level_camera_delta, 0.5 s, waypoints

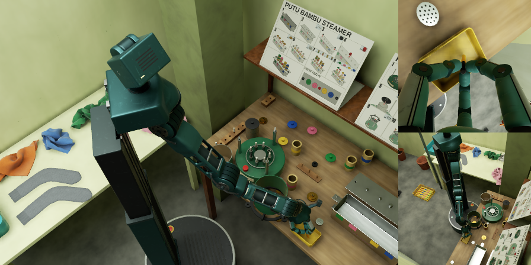R 282 1593 667, 29 91 -30, -33 -20 -92, 7, tips 0 -14 151, 9 5 150, -9 5 150. Base. Camera 1648, -8 79 61, 99 11 0

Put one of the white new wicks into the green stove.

R500473502500500500520t500492501i510505502m490506502 B500500500
